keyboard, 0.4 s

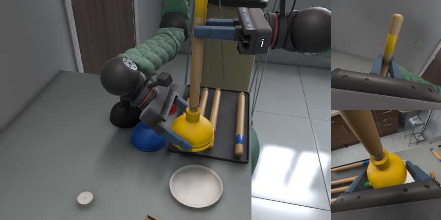R 61 491 558, 78 59 -19, -24 0 -97, 106. L 67 236 559, -100 0 7, 7 0 100, 21. Camera 632, 0 61 79, 100 0 0

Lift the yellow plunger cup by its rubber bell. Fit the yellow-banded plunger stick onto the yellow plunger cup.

R> x10 L> a1 f3 e1 x21
